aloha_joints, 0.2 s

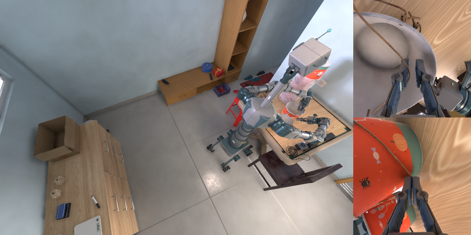R joints 68 39 -73 55 -56 85 -10, 555 -223 823, -22 73 -64, 17 -62 -77, 0. L joints 93 -11 -96 48 -88 71 96, 594 -157 908, 15 -18 -97, 59 -77 23, 13. Torso joints 327. Base. Camera -950 -280 2314, 21 47 -86, 86 -51 -6
[1.623, -0.186, -1.680, 0.835, -1.539, 1.247, 1.682, 0.13, 1.180, 0.684, -1.276, 0.955, -0.982, 1.479, -0.170, 0.00, 0.327, 0.000, 0.000, 0.000]

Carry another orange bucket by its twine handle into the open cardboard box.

[1.626, -0.103, -1.672, 0.983, -1.572, 1.159, 1.729, 0.13, 1.180, 0.684, -1.276, 0.956, -0.982, 1.478, -0.169, 0.00, 0.327, 0.000, 0.000, 0.000]
